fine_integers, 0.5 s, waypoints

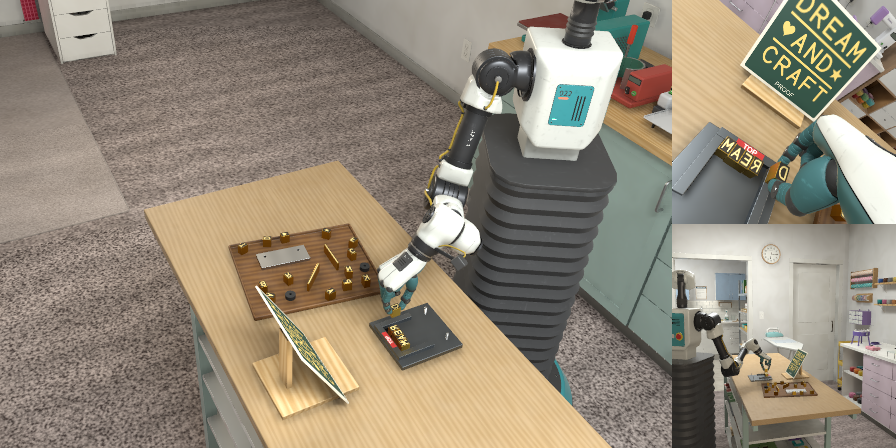R 446 -391 84, 0 0 -100, 51 -86 0, 6, tips 16 32 124, 15 63 125, 7 45 63, -10 43 56, -22 42 51. Base. Camera 1605 -508 1204, -79 -2 -61, -6 100 4
44641,-39147,8412,-30270,-8272,-45,643,1572,3228,12398,1513,6273,12546,679,4469,6262,-1001,4287,5568,-2183,4186,5074,0,0,0

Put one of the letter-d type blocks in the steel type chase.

44416,-37566,6084,-30279,-8269,-48,0,1940,5848,11338,2018,3629,11434,670,4357,6439,-1041,4253,5623,-2141,4179,5119,2,-5,11
